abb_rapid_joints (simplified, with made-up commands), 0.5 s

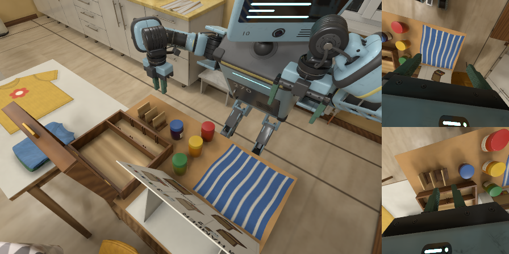R joints 142 56 -81 114 -69 107 -117, 436 -265 219, 0 0 -100, 2 100 0, 30. L joints 158 44 -77 107 128 -115 75, 380 205 346, 0 0 -100, 0 100 0, 110. Torso joints 320. Base. Camera 904 248 757, -53 -40 -75, -62 79 2
T_ROB_R: MoveAbsJ [142.0,55.8,-81.5,114.3,-69.3,107.0,-116.5], v10, fine, tool0;
T_ROB_R: g_MoveTo 29.8;
T_ROB_L: MoveAbsJ [157.7,43.8,-77.1,107.0,128.4,-115.0,75.3], v10, fine, tool0;
T_ROB_L: g_MoveTo 110.0;
Set_torso [319.8];
Set_base [0.0,0.0,0.0];

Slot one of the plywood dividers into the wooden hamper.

T_ROB_R: MoveAbsJ [133.9,69.4,-86.6,115.5,-80.8,100.9,-131.5], v300, fine, tool0;
Set_base [-0.1,0.1,0.0];
